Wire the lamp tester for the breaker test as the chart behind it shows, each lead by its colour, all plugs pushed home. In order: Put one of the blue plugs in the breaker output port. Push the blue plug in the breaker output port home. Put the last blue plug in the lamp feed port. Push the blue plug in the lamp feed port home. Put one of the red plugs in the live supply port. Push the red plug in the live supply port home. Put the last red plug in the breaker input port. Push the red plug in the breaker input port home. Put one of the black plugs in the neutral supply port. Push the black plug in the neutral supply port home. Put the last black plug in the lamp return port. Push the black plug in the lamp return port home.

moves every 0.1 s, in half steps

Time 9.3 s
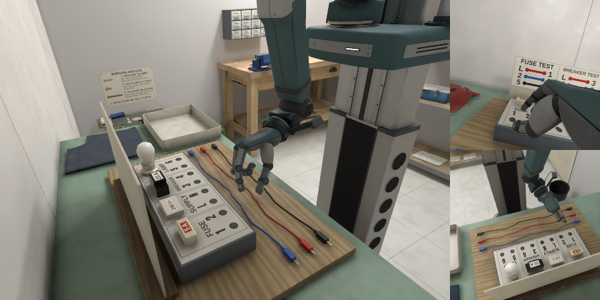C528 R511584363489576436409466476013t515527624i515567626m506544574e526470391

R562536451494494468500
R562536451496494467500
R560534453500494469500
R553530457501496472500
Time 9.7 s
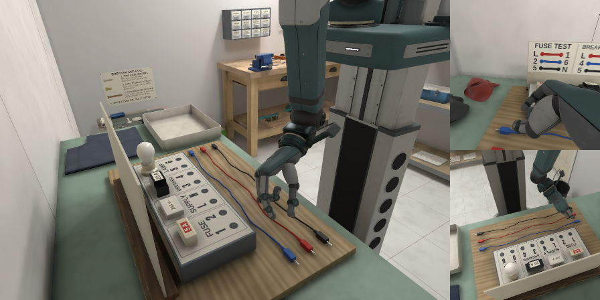C528 R525592353510574434405488473013t515527624i515567626m506544574e535473382

R543524466502498478500
R531516476503498484500
R516508489
R505502497500500498500
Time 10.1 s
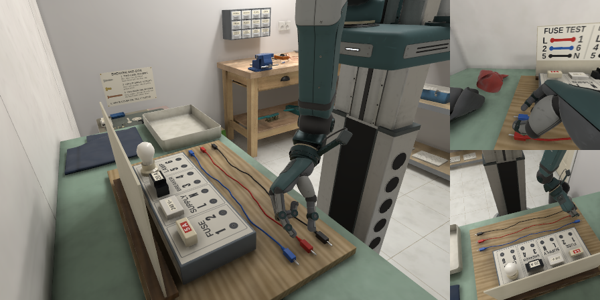C528 R532596347519573435404500471013t515527624i515567626m506544574e541473379

hold
hold
R490506498500502500500
R481516494500504500500
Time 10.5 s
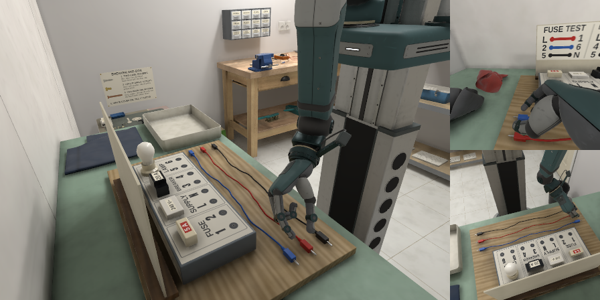C528 R531597347519573435404500472013t515527624i515567626m506544574e540474379

R473526493500504500500
R471534492500504500500
R476536495500504500500
R484532497
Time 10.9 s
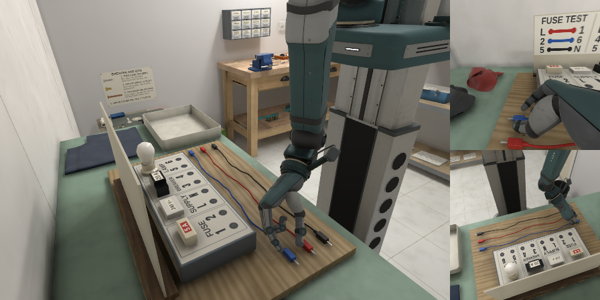C528 R526605345517573434403500475013t515527624i515567626m506544574e538480380

R492524500
R498516502
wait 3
R500502502
hold
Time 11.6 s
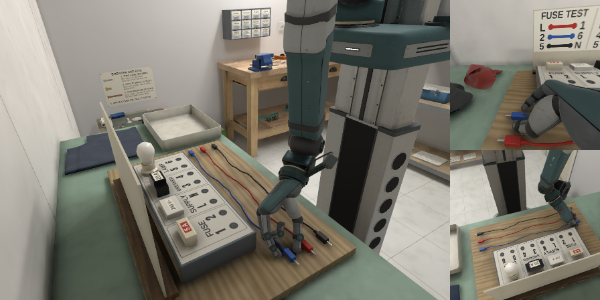C528 R525608345517573434403500475013t516527624i516567626m506544574e537484380

R500502500
Rt499499500
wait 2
Rt500504501i500494500
hold
Rt499505500i500493500
Rt499507499i500493499
